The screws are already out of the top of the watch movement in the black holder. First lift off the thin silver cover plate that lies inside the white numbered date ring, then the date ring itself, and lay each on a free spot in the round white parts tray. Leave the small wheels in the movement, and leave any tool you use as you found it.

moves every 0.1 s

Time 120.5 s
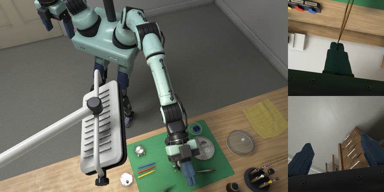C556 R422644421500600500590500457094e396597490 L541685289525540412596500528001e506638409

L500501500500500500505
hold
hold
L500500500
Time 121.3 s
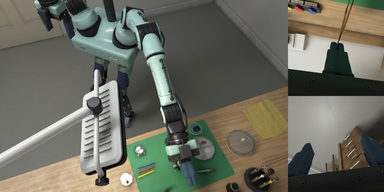C556 R422644421500600500590500457094e396597490 L541685289525540412596500528001e506638409

hold
hold
hold
hold
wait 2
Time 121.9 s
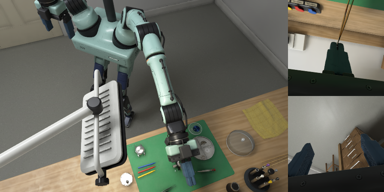C556 R422644421500600500590500457094e396597490 L541685289525540412596500528001e506638409

L500499500
hold
hold
hold
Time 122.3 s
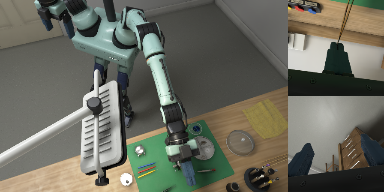C556 R422644421500600500590500457094e396597490 L541685289525540412596500528001e506638409

hold
hold
L500499500
L500498500
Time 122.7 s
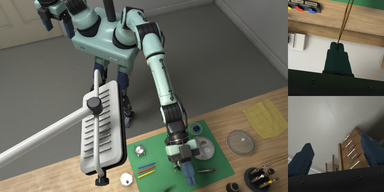C556 R422644421500600500590500457094e396597490 L541685289525540412596500528001e506638409

hold
hold
hold
L500499500
hold
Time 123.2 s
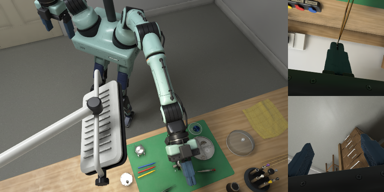C556 R422644421500600500590500457094e396597490 L541684289525540412596500528001e506638409

L500498500
L500498500
L502497501
L504497502
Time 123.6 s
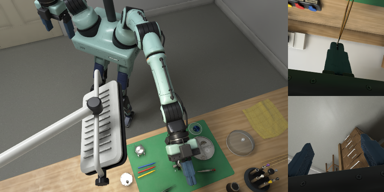C556 R422644421500600500590500457094e396597490 L541683289525540412596500528001e506638409

L507498504
L510499506
L513500508
L514499509
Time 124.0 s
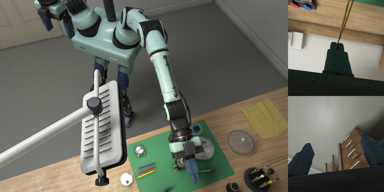C556 R422644421500600500590500457094e396597490 L544683291525540412596500528001e509636411

L516500509
L516501509
L517502509
L516503509
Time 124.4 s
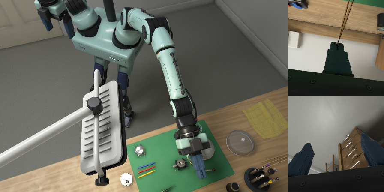C556 R422644421500600500590500457094e396597490 L550683294525540412596500528001e514635413

L515505509
L514505509
L513504508
L512504508
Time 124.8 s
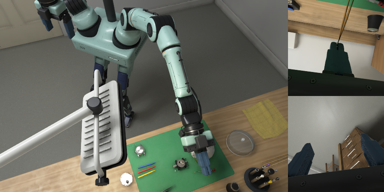C556 R422644421500600500590500457094e396597490 L555685297525540412596500528001e518634415

L511504507
L509504505
L506504503
L504504502
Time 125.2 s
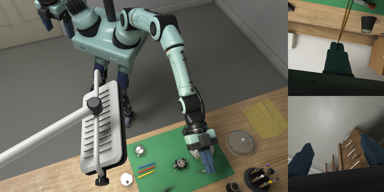C556 R422644421500600500590500457094e396597490 L558686299525540412596500528001e521634417

L503504502
hold
hold
hold
L500501500
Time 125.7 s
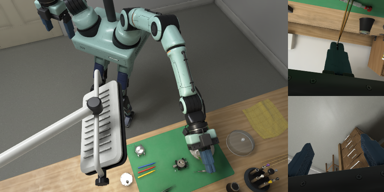C556 R422644421500600500590500457094e396597490 L558687299525540412596500528001e522635417

L500502500
L500503500
L500504500
L500504500
